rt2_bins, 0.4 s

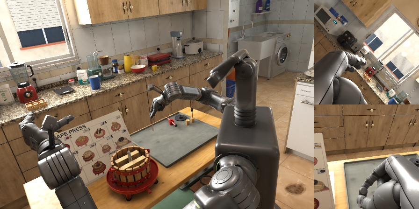R 475 -283 1089, 44 23 -87, 47 -88 1, 4, tips 15 32 124, 16 58 125, 6 45 63, -10 43 56, -22 42 51. L 543 261 1353, 36 -93 2, -92 -36 -16, 96, tips 15 12 123, 21 -106 124, 4 -106 125, -13 -107 122, -28 -104 102. Base. Camera 13 671 1622, 37 -83 -41, -93 -36 -10

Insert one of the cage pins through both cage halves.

0 148 202 144 127 127 160 255 128 128 128 128 128 128 128 128 128 128 128 128 128 128 128 128 128 128 128 128 128 0 128 128 128 128 128 128 128 128 128 128 128 128 128 128 128 128 128 128
